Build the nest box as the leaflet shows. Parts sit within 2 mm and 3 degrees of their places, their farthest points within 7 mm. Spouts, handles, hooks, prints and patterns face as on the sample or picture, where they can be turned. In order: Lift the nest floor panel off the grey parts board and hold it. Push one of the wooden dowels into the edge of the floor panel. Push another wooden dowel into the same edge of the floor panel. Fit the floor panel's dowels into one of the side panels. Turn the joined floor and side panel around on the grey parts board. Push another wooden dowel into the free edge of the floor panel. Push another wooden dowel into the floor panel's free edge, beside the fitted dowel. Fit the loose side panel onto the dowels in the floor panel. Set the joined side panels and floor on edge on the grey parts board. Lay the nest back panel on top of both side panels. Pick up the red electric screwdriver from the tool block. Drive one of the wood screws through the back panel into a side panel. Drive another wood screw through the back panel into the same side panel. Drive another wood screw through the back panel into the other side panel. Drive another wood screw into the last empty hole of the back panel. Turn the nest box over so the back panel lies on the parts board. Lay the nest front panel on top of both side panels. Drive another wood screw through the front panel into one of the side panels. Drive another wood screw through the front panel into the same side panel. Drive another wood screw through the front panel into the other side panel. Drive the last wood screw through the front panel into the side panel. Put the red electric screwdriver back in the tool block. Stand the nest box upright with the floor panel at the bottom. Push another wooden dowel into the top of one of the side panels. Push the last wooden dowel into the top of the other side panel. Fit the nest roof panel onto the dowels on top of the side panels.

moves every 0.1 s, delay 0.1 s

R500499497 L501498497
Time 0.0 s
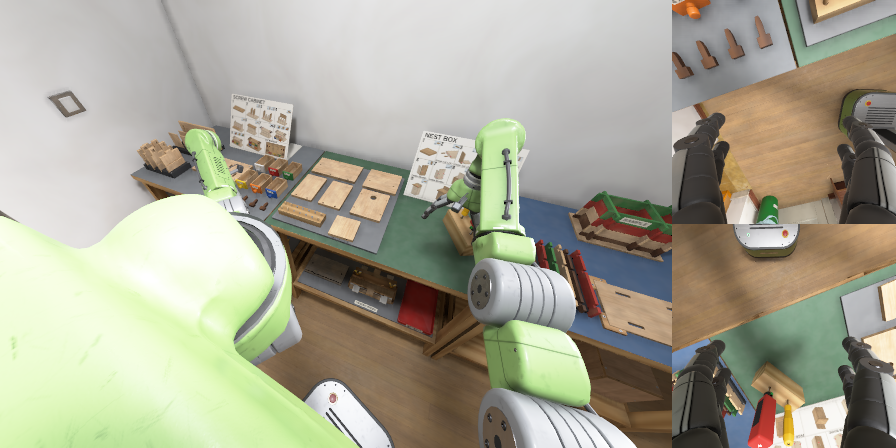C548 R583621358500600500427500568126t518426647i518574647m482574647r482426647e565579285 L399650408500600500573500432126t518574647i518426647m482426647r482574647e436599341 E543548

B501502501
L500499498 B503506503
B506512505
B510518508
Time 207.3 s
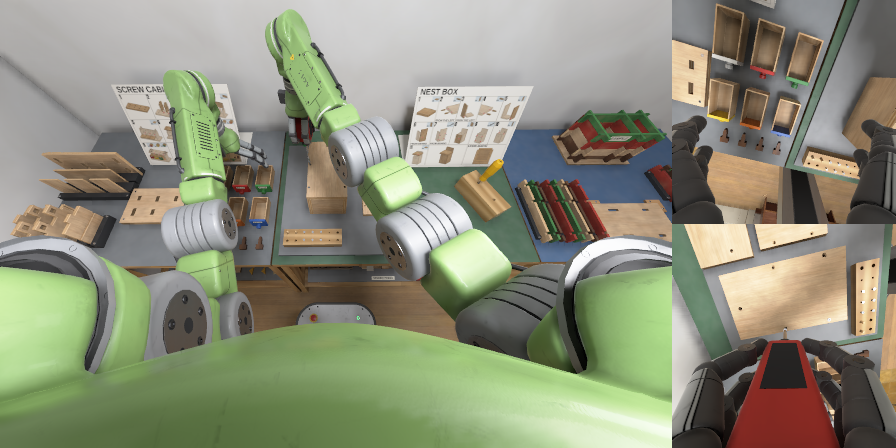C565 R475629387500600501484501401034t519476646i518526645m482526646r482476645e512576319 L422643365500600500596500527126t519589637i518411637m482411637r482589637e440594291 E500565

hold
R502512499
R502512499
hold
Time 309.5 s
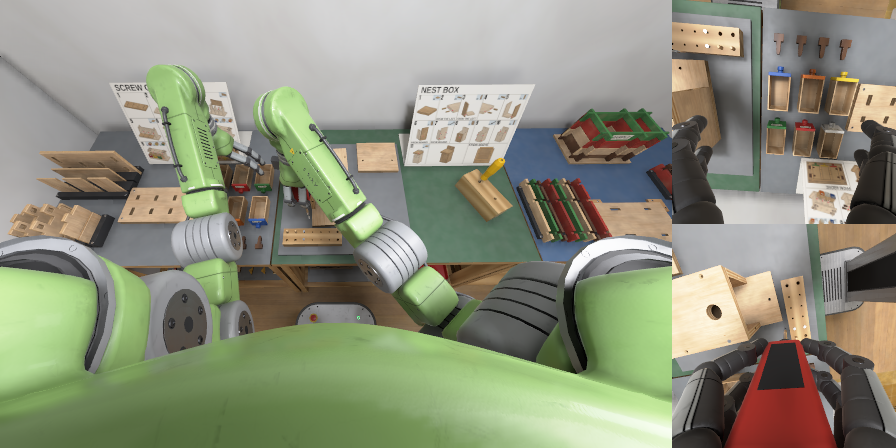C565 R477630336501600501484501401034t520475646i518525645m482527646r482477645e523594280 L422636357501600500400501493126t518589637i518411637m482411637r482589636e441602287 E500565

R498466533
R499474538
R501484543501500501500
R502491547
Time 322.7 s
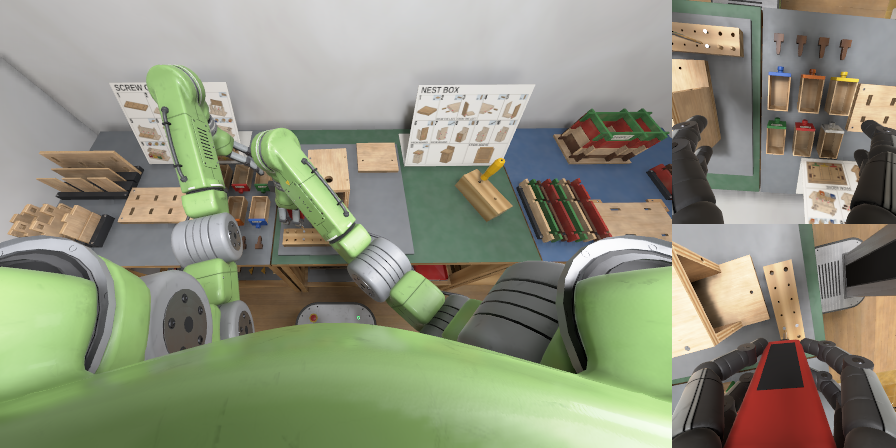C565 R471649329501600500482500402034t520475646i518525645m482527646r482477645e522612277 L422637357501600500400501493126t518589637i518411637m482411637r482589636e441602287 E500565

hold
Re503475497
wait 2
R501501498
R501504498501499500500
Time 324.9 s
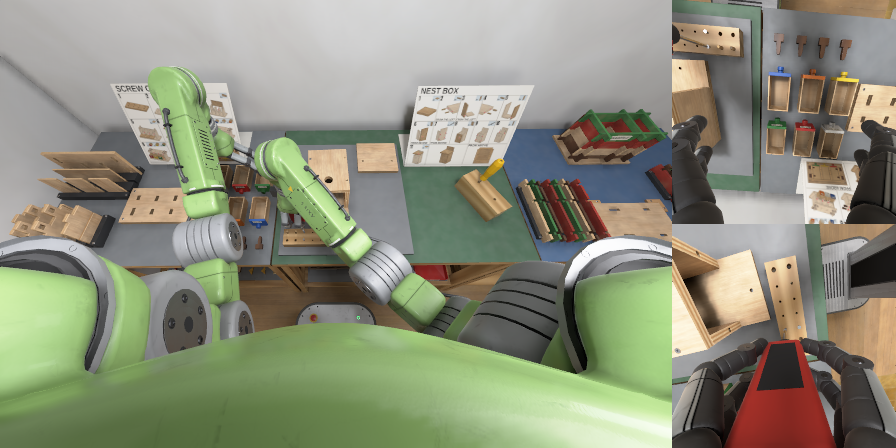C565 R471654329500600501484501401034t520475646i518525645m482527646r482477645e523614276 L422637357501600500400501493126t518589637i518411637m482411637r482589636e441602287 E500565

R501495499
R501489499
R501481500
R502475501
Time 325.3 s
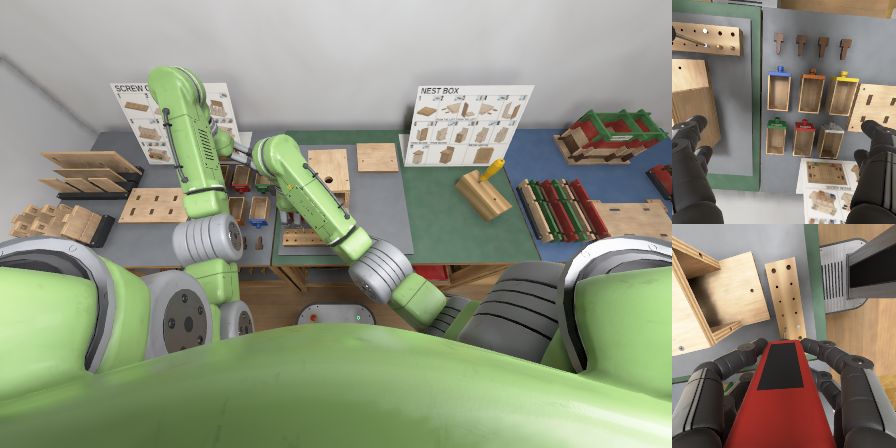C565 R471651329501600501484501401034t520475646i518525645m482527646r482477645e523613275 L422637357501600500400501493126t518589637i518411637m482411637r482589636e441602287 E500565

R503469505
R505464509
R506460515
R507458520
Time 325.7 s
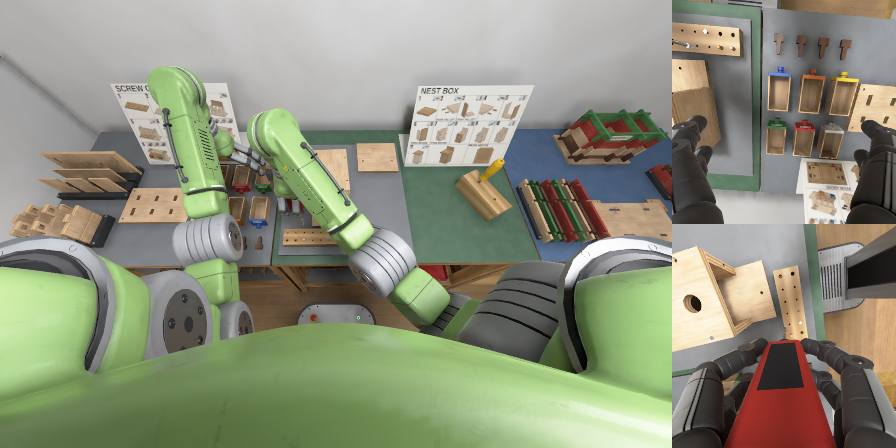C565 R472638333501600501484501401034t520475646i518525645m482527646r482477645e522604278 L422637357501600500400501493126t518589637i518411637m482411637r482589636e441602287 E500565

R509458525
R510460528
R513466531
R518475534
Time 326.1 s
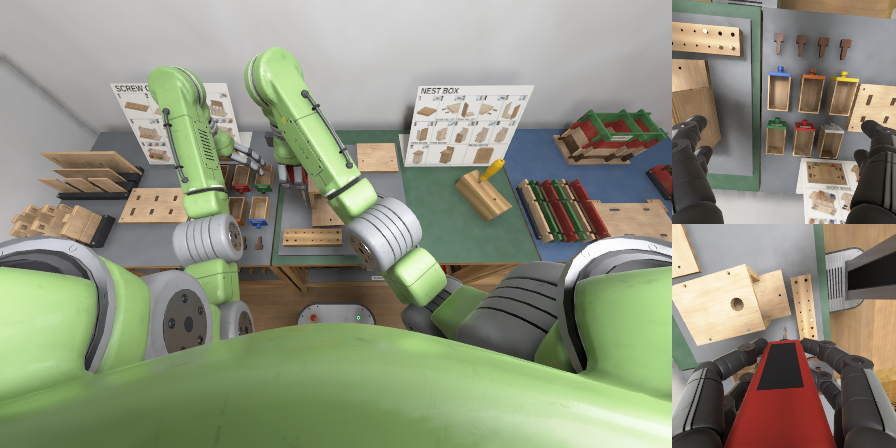C565 R476621344501600501484501401034t520475646i518525645m482527646r482477645e520588285 L422637357501600500400501493126t518589637i518411637m482411637r482589636e441602287 E500565

R523484536
R528491538
R531496539
R532498540
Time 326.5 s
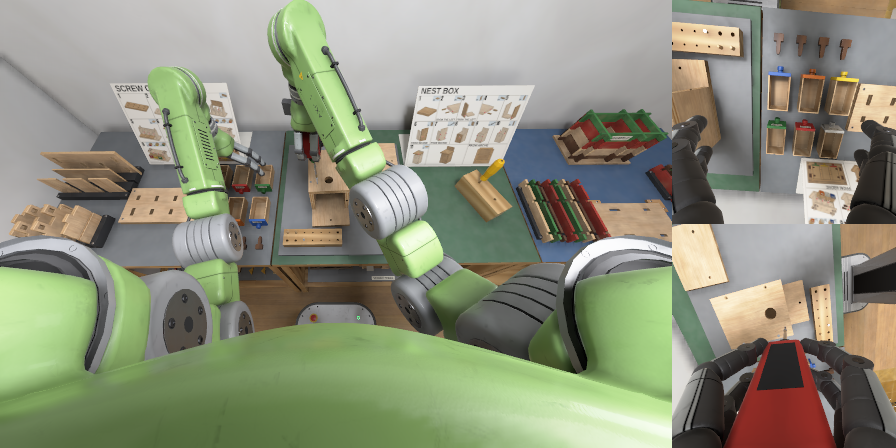C565 R486615361501600500484500401034t520475646i518525645m482527646r482477645e521580296 L422637357501600500400501493126t518589637i518411637m482411637r482589636e441602287 E500565

R532498540
R531498539
R529500537
R526501533
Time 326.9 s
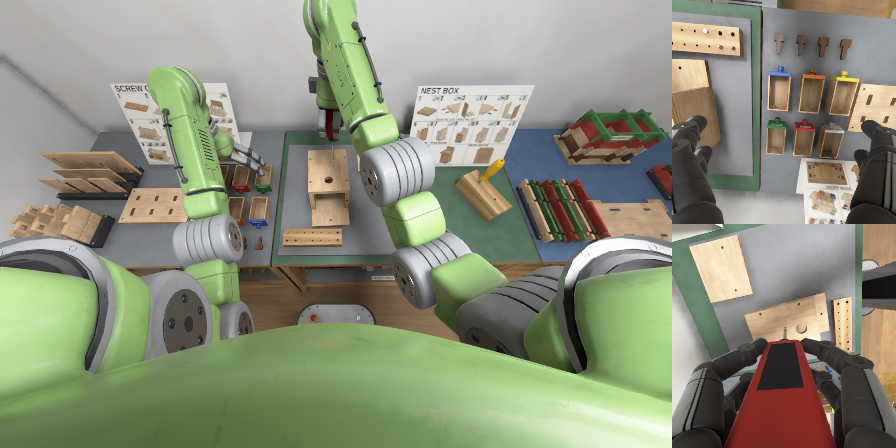C565 R499615379501600500484500401034t520475646i518525645m482527646r482477645e525577308 L422637357501600500400501493126t518589637i518411637m482411637r482589636e441602286 E500565

R521503526
R515504518
R508504510
R504502504
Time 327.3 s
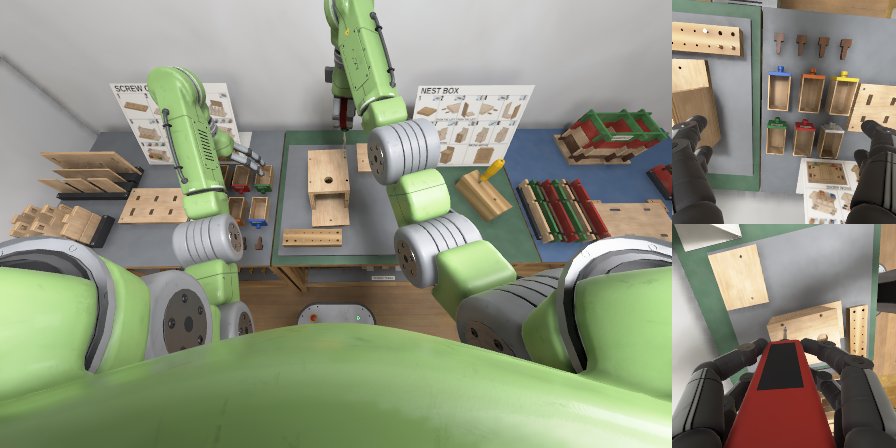C565 R507617390501600500484500401034t520475646i518525645m482527646r482477645e528575317 L422637356501600500400501493126t518589637i518411637m482411637r482589636e440602286 E500565

hold
hold
hold
hold
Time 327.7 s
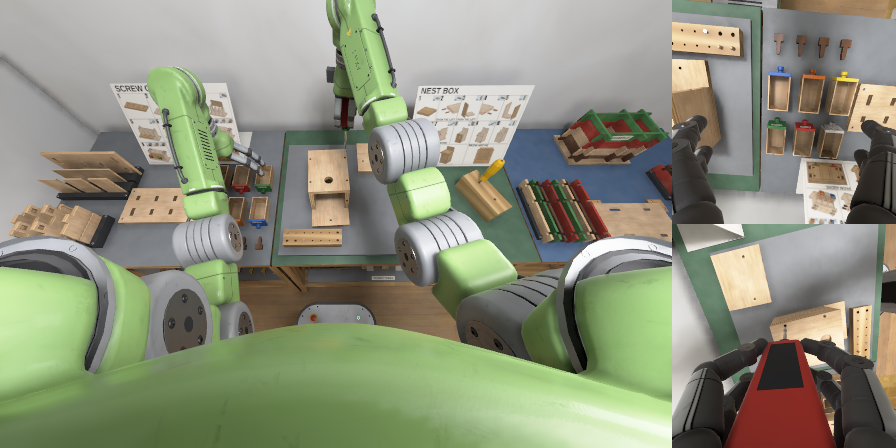C565 R507618391501600501484501401034t520475646i518525645m482527646r482477645e529576318 L422637356501600500400501493126t518589637i518411637m482411637r482589636e441602286 E500565

hold
R501500498
R501502498
R501504498
R501505498
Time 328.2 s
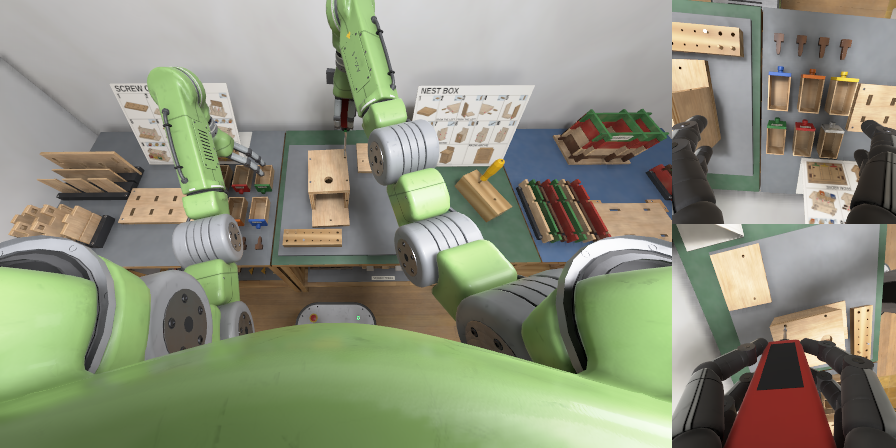C565 R507619391501600501484501401034t520475646i518525645m482527646r482477645e528576318 L422637356501600500400501493126t518589637i518411637m482411637r482589636e441602286 E500565

R501507497
R501507497
R502506498
R502505498
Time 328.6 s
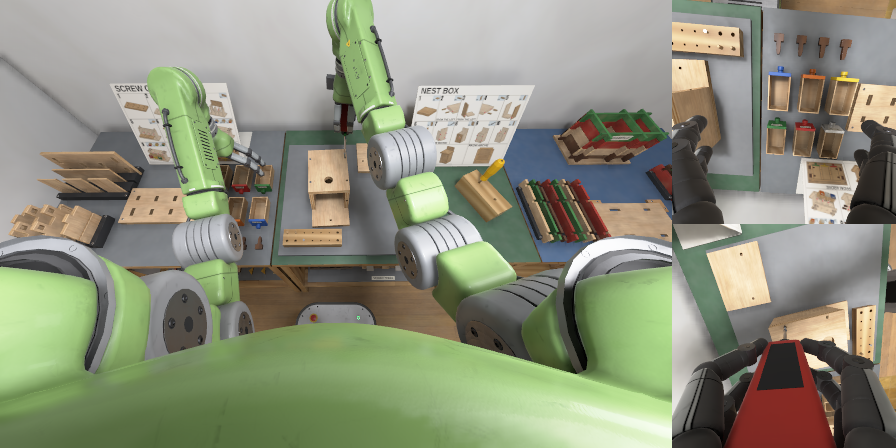C565 R507623391501600501484501401034t520475646i518525645m482527646r482477645e528579318 L422637356501600500400501493126t518589637i518411637m482411637r482589636e441602286 E500565

R501505498
R501503498
hold
R501501498500501500500
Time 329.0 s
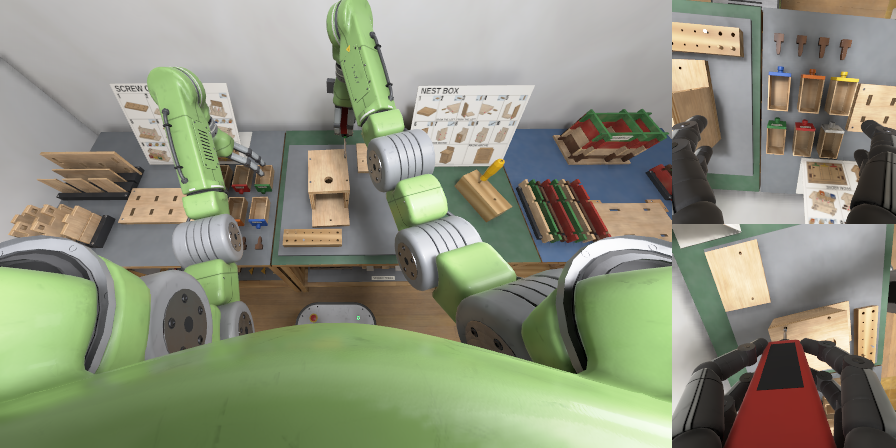C565 R507625391501600501484501401034t520475646i518525645m482527646r482477645e529581318 L422637356501600500400501493126t518589637i518411637m482411637r482589636e441602287 E500565

hold
hold
hold
R502502498
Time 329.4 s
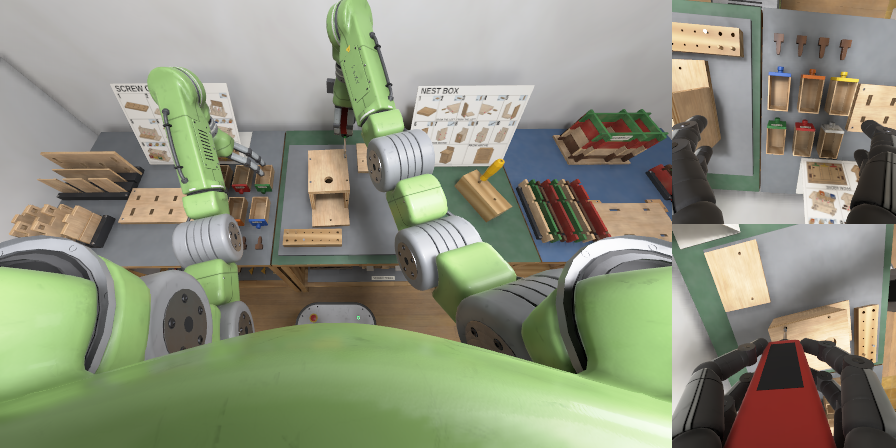C565 R507625391501600501483501401034t520475646i518525645m482527646r482477645e529581318 L422637357501600500400501493126t518589637i518411637m482411637r482589636e441602287 E500565

R502505498
R501508498
R501510498
R501511499
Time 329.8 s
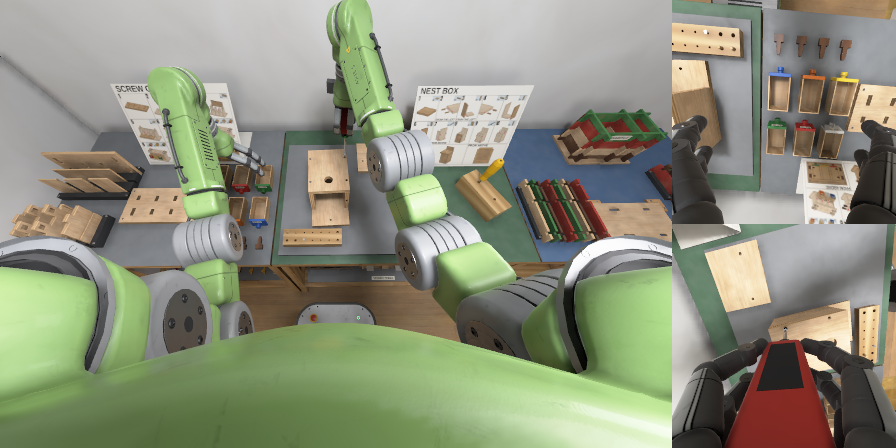C565 R507625392501600502483502401034t520475646i518525645m482527646r482477645e528581319 L422637357501600500400501493126t518589637i518411637m482411637r482589636e440602287 E500565

R501512499
R502513499
hold
R501513498
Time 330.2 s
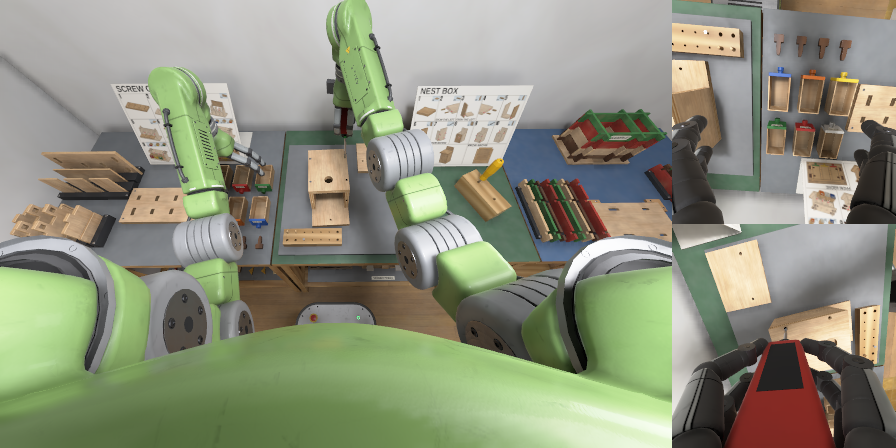C565 R507625392501600502484502401034t520476646i518525645m482527646r482477645e528581320 L422637357501600500400501493126t518589637i518411637m482411637r482589636e440602288 E500565

R501514498
R501513499500500501500
R501513499
hold
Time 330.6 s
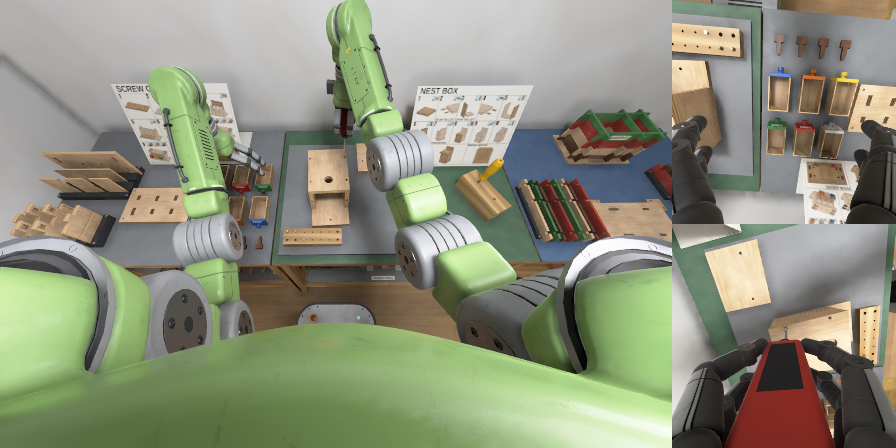C565 R507626392501600502484502401034t520476646i518525645m482527646r482477645e528582320 L422637357501600500400501493126t518589637i518411637m482411637r482589636e440602288 E500565

R501513499
hold
R501513498
hold
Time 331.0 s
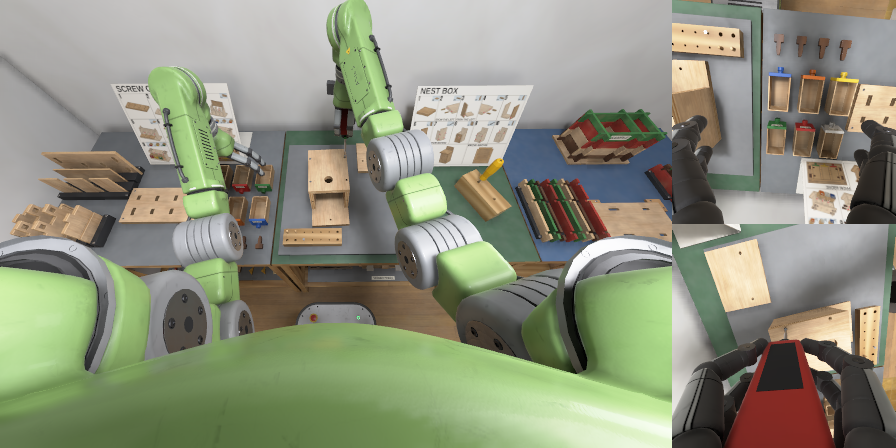C565 R507626392501600502484502401034t520476646i518525645m482527646r482477645e528582320 L422637357501600500400501493126t518589637i518411637m482411637r482589636e440602288 E500565

hold
R501513499
hold
hold
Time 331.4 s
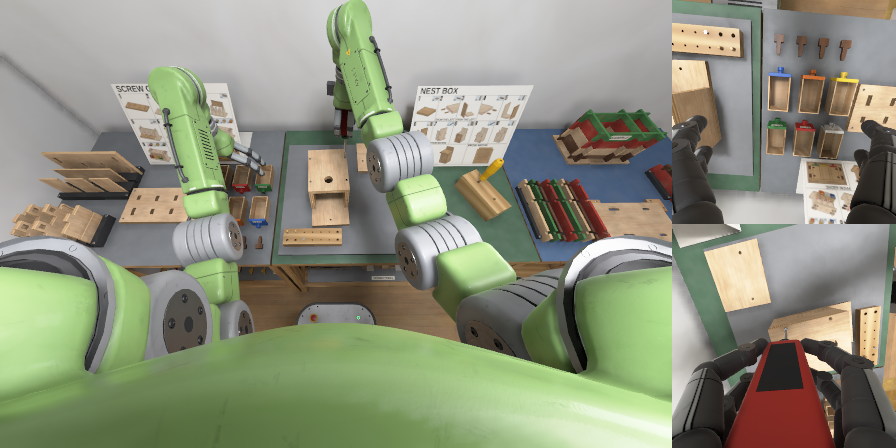C565 R507626392501600502484502401034t520476646i518525645m482527646r482477645e528582320 L422637357501600500400501493126t518589637i518411637m482411637r482589636e440602288 E500565

hold
R501512499
R501513499
hold
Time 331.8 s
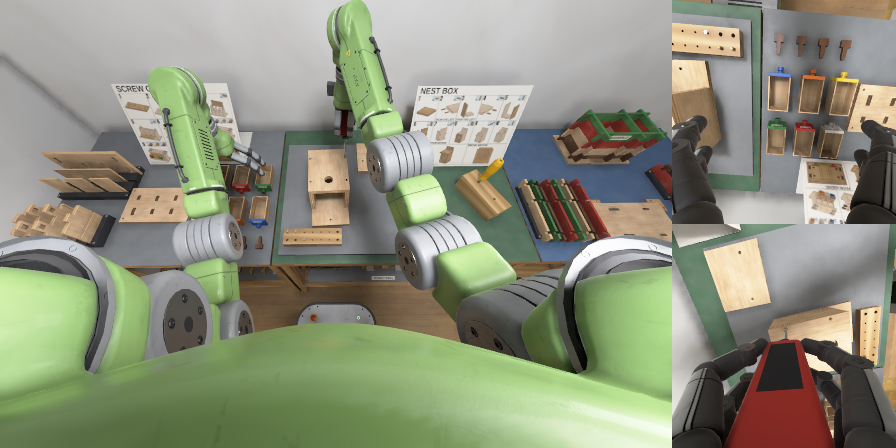C565 R507627392501600502484502401034t520476646i518525645m482527646r482477645e528582320 L422637357501600500400501493126t518589637i518411637m482411637r482589636e440602288 E500565

hold
hold
R501513499
hold
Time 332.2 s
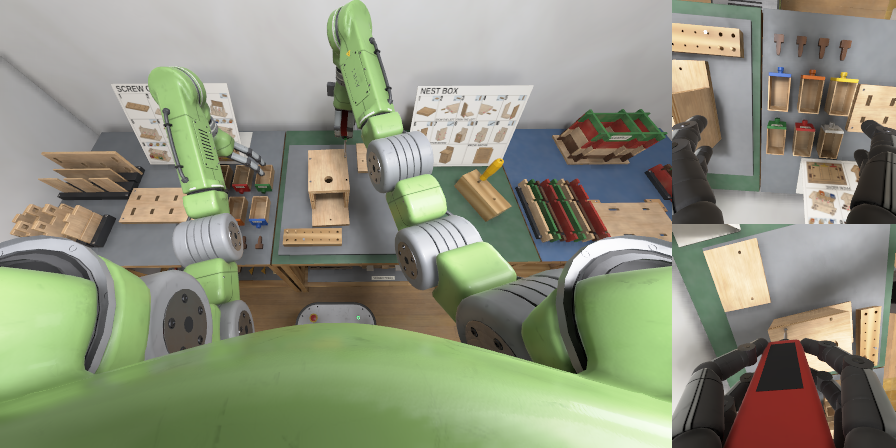C565 R507627392501600502484502401034t520476646i518525645m482527646r482477645e528583320 L422637357501600500400501493126t518589637i518411637m482411637r482589636e440602288 E500565

hold
R501513499
hold
hold
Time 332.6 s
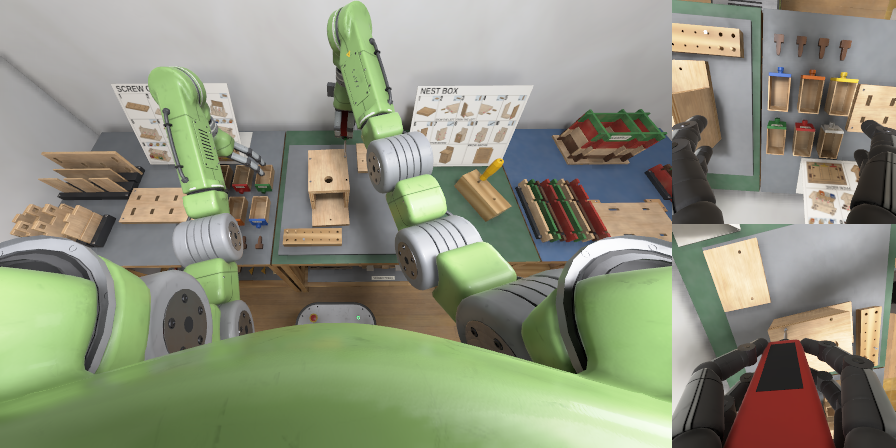C565 R507627392501600501485502401033t520476646i518525645m482527646r482477645e528583320 L422637357501600500400501493126t518589637i518411637m482411637r482589636e440602288 E500565

R501513499
hold
R501513498
hold
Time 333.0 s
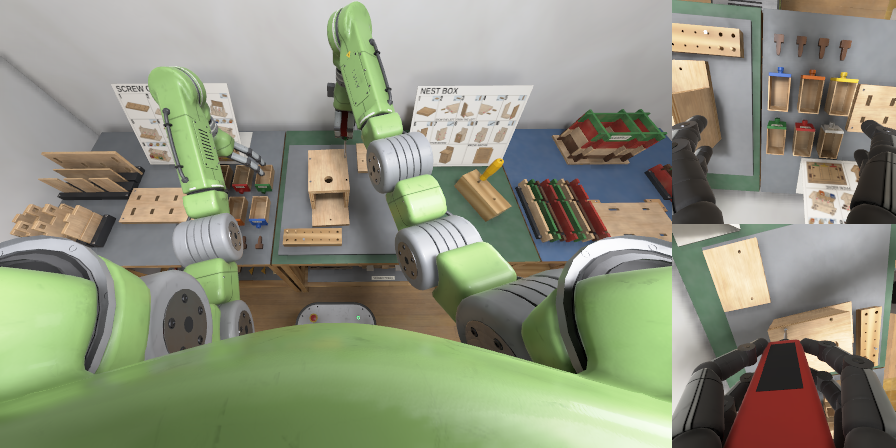C565 R507628392501600501485502401033t520476646i518525645m482527646r482477645e528583320 L422637357501600500400501493126t518589637i518411637m482411637r482589636e440602288 E500565

R501513499
R501513499
hold
R501513499
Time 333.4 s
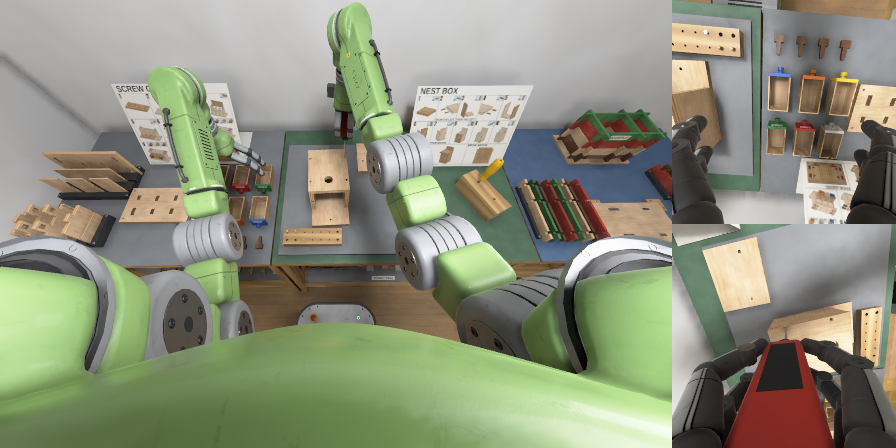C565 R507628392501600502485502401033t520476646i518525645m482527646r482477645e529583320 L422637357501600500400501493126t518589637i518411637m482411637r482589636e440602288 E500565

R501514499
hold
hold
hold
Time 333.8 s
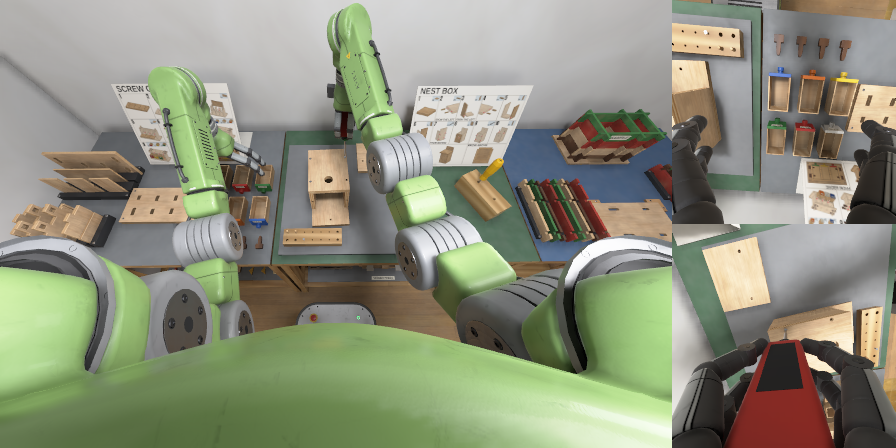C565 R507628392501600502485502401033t520476646i518525645m482527646r482477645e528583320 L422637357501600500400501493126t518589637i518411637m482411637r482589636e440602289 E500565

hold
hold
hold
R501513499
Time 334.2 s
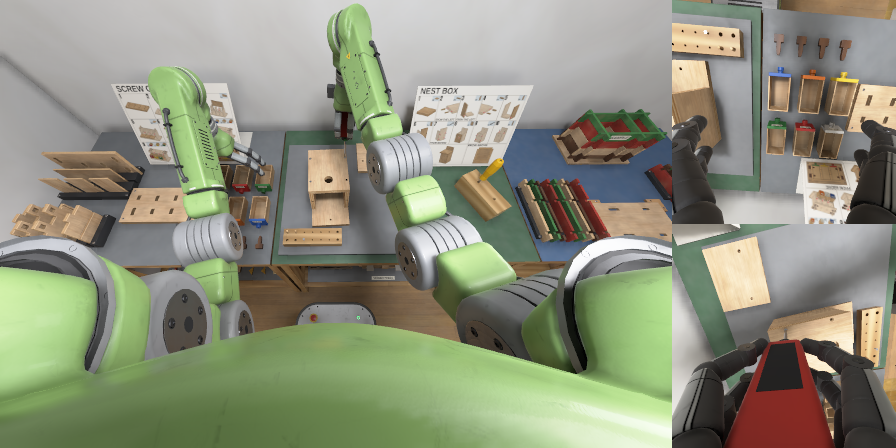C565 R507628392501600501485502401033t520476646i518525645m482527646r482477645e528583320 L422637357501600500400501493126t518589637i518411637m482411637r482589636e440602288 E500565

hold
hold
hold
hold
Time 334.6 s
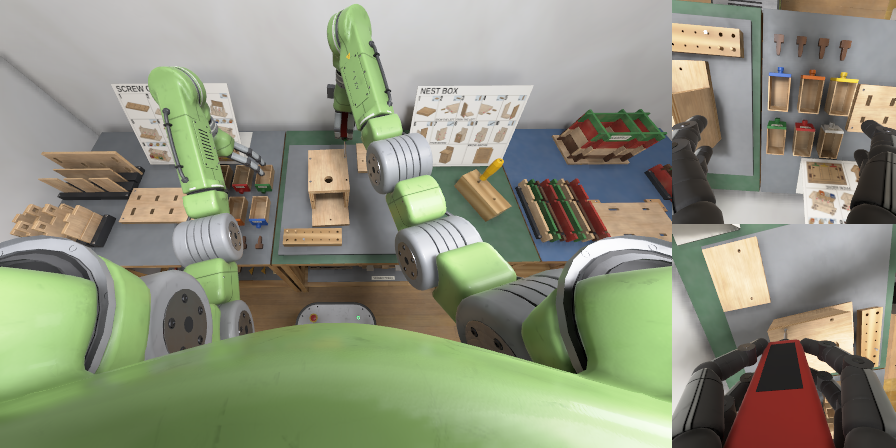C565 R507629392501600501485502401033t520476646i518525645m482527646r482478645e528584320 L422637357501600500400501493126t518589637i518411637m482411637r482589636e440602288 E500565

hold
R501513499
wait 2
R501514499
hold
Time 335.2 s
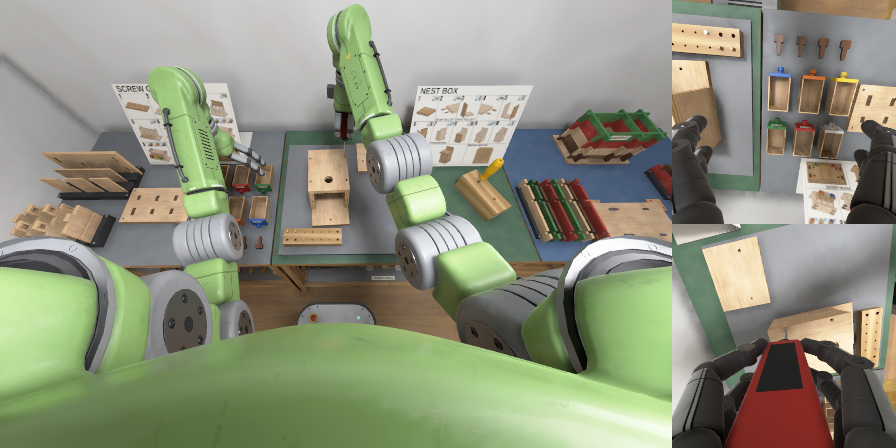C565 R507629392501600502485502401033t520476646i518525645m482527646r482478645e528583320 L422637357501600500400501493126t518589637i518411637m482411637r482589636e440602289 E500565

hold
hold
hold
R501512498
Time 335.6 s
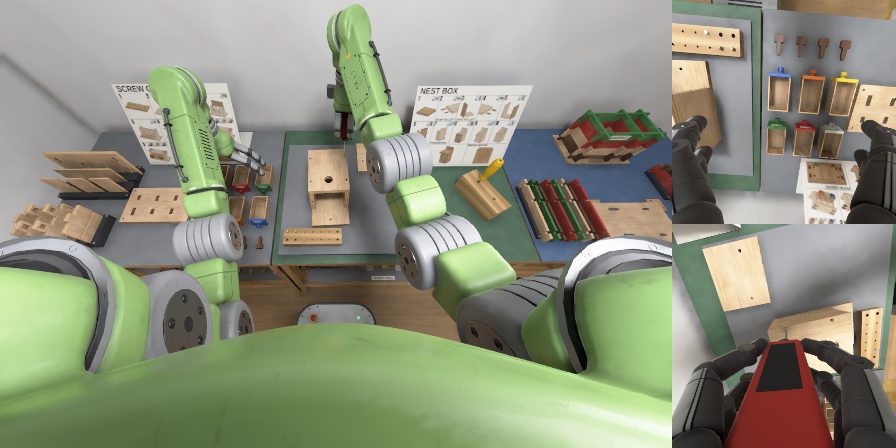C565 R507629393501600502486502401033t520476646i518525645m482527646r482478645e528583320 L422637358501600500400501493126t518589637i518411637m482411637r482589636e440602289 E500565

R501510498
R501506499
R501502498
R500495497
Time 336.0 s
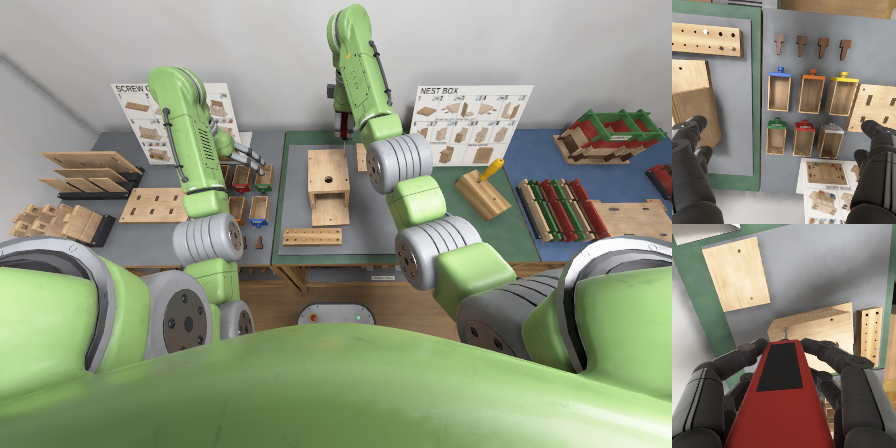C565 R507628392501600501485501401033t520475646i518525645m482527646r482477645e528583319 L422637357501600500400501493126t518589637i518411637m482411637r482589636e440602288 E500565

R499488495
R495484488
R491484478
R485489466500501500500
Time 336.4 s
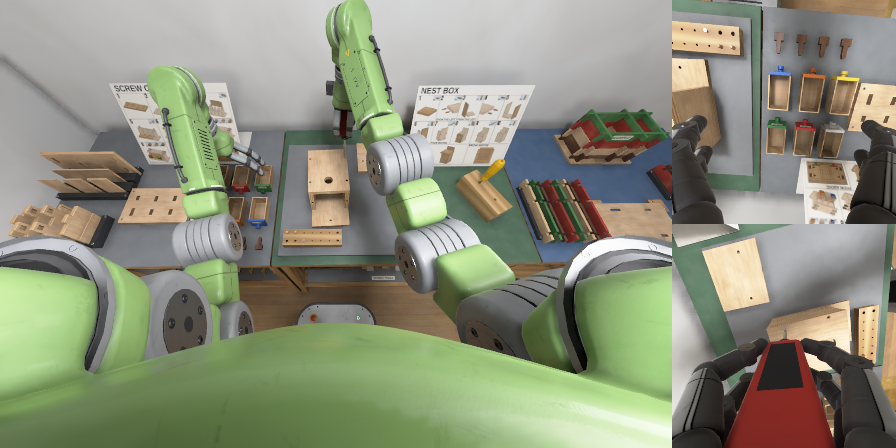C565 R506625389500600501484501401034t520475646i518525645m482527646r482477645e528582316 L422637356501600500400501493126t518589637i518411637m482411637r482589636e440602286 E500565

R480493457
R477496453
R477498452
R476499451
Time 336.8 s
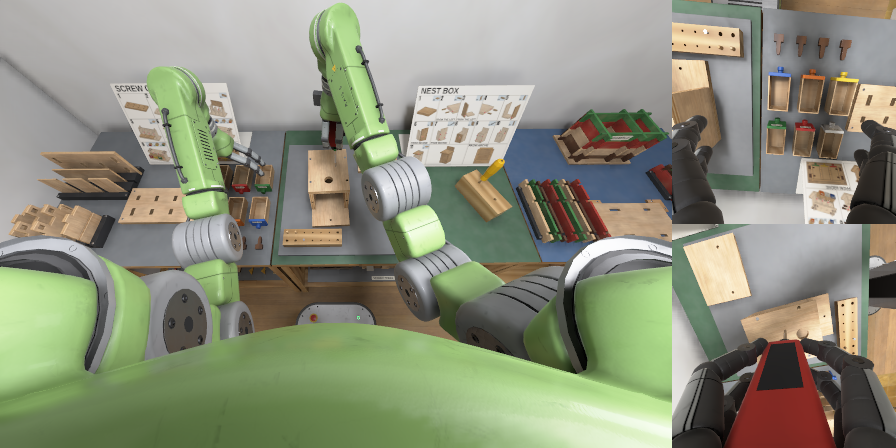C565 R498622373500600502483502401034t520475646i518525645m482527646r482477645e526586304 L422637356501600500400501493126t518589637i518411637m482411637r482589636e441602287 E500565

R476500451
R477504452499501500500
R479509454
R481517456e500511473
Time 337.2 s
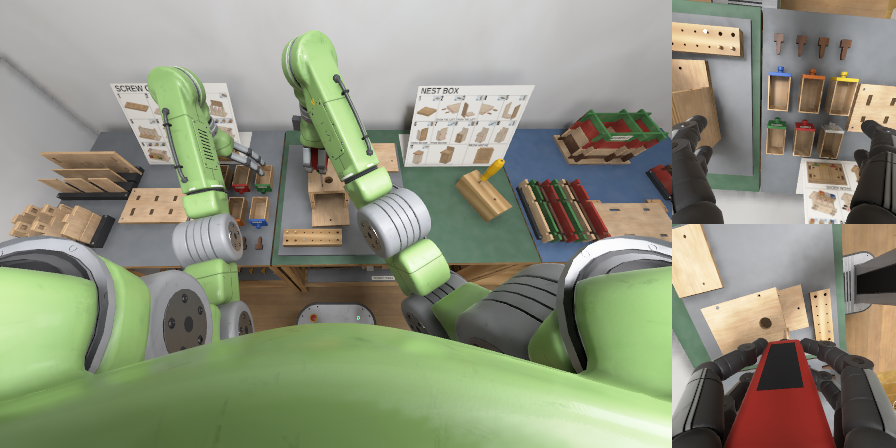C565 R488623352500600502482502402034t520475646i518525645m482527646r482477645e525589289 L422637357501600500400501493126t518589637i518411637m482411637r482589636e441602287 E500565

R482524458e501517475
R482529459
R482531462
R482531467e500522484
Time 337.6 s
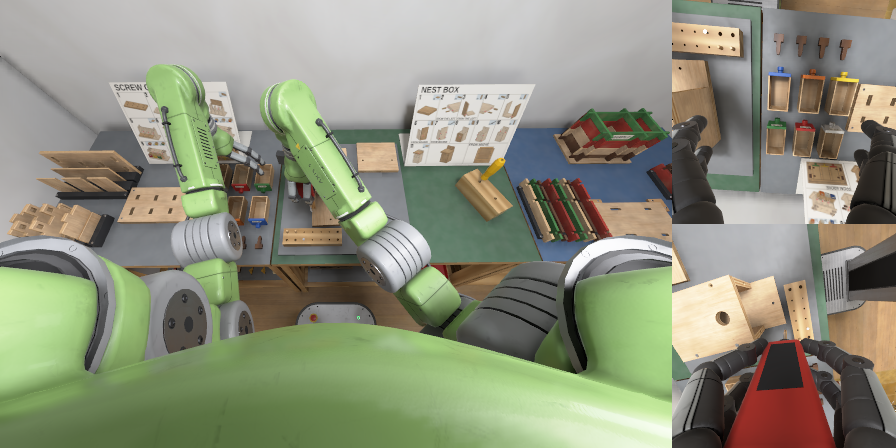C565 R479632334500600502482502402034t520475646i518525645m482527646r482477645e525597277 L422636357501600500400501493126t518589637i518411637m482411637r482589636e441601287 E500565

R485529472
R489523480
R493517488
R497510495e500504499
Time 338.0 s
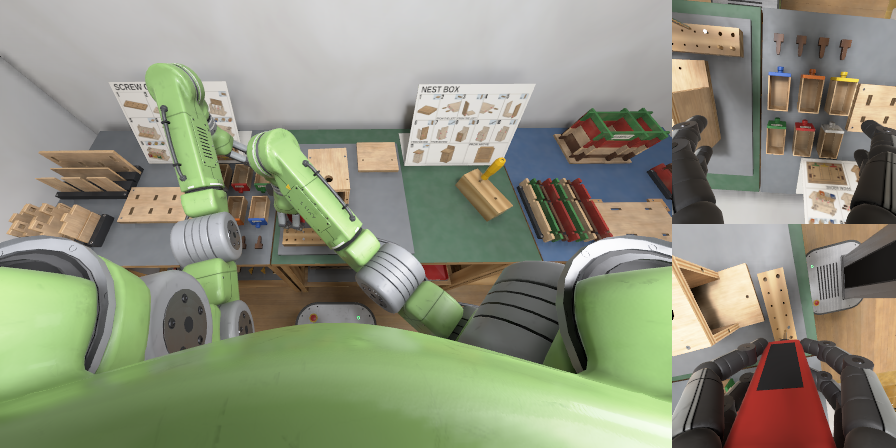C565 R472644323501600502482502402034t520475646i518525645m482527646r482477645e525606271 L422636357501600500400501493126t518589637i518411637m482411637r482589636e441601287 E500565

R500505498
hold
hold
hold
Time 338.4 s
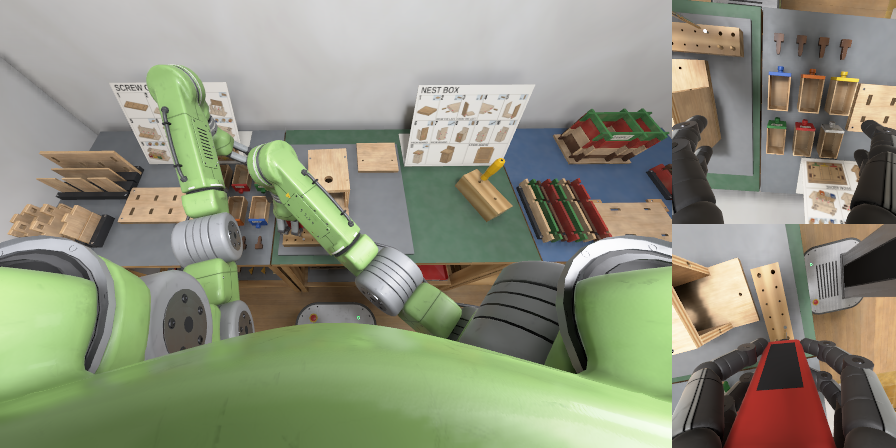C565 R471649321501600501482501402034t520475646i518525645m482527646r482477645e525608270 L422637357501600500400501493126t518589637i518411637m482411637r482589636e441601287 E500565

hold
hold
R501500499
R501502499500499500500
R502505499
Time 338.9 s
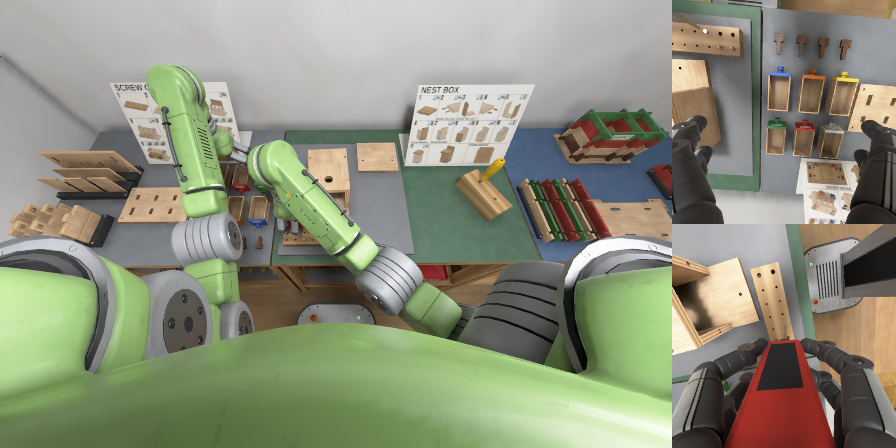C565 R471649322500600501482501402034t520475646i518525645m482527646r482477645e525608270 L422637357501600500400501493126t518589637i518411637m482411637r482589636e441601287 E500565

R502507499500499500500
R502507499
R501505499
R501504498
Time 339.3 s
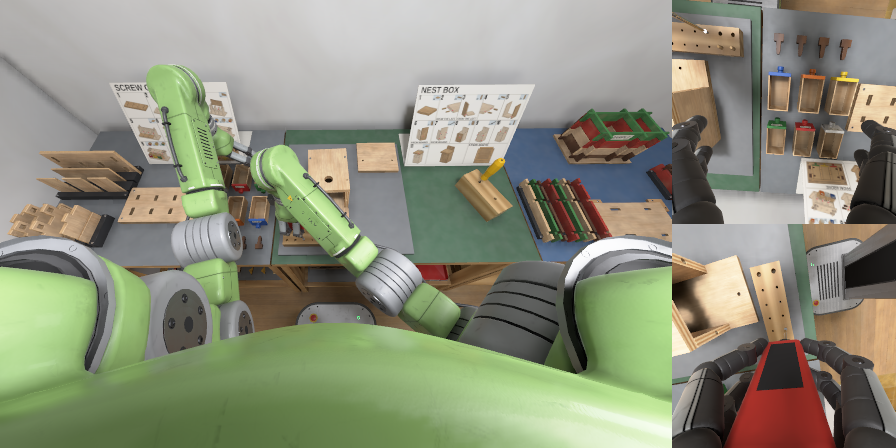C565 R471652322501600501483501401034t520475646i518525645m482527646r482477645e526610270 L422637357501600500400501493126t518589637i518411637m482411637r482589636e441601287 E500565

R501504498
hold
R502504499
hold
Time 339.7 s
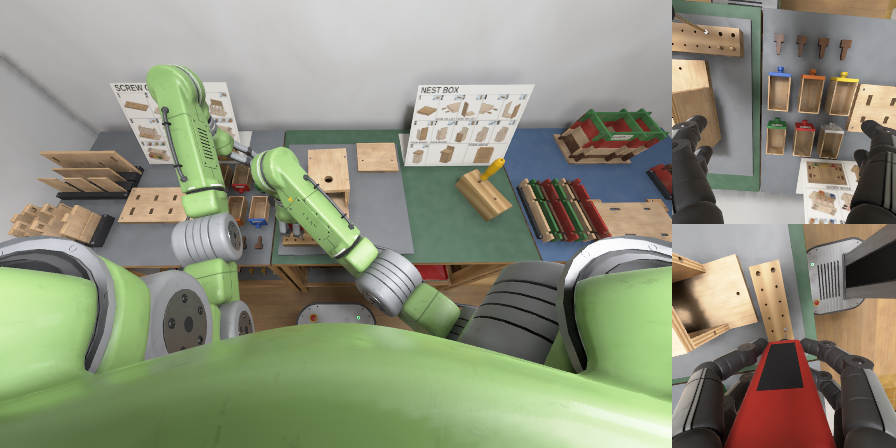C565 R471653322500600501484502401033t520475646i518525645m482527646r482477645e526611270 L422637357501600500400501493126t518589637i518411637m482411637r482589636e440602288 E500565

hold
hold
hold
hold
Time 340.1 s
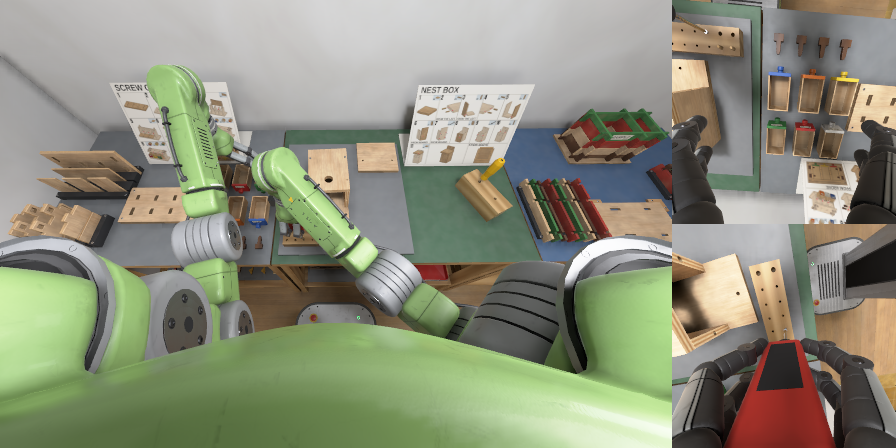C565 R471653322500600501484501401033t520475646i518525645m482527646r482477645e526611270 L422637357501600500400501493126t518589637i518411637m482411637r482589636e441602288 E500565

hold
hold
R501501499
R501499499
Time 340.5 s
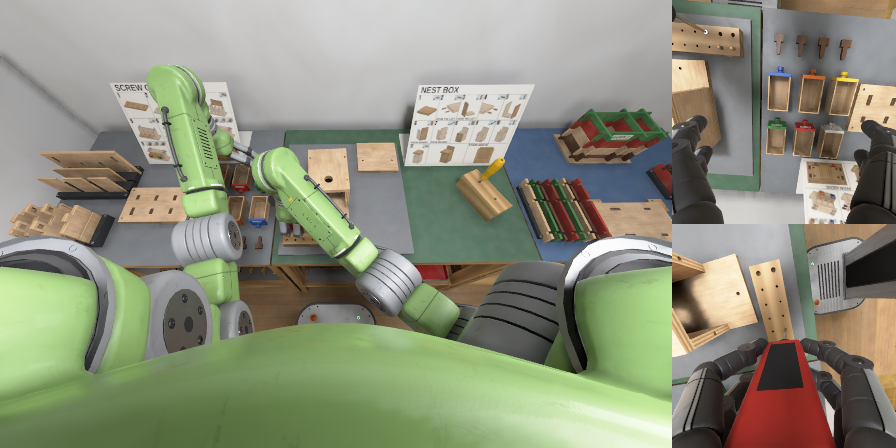C565 R471653322500600501484501401033t520475646i518525645m482527646r482477645e526611270 L422637357501600500400501493126t518589637i518411637m482411637r482589636e441602288 E500565

R501494499
R501489499
R501481500
R502476501
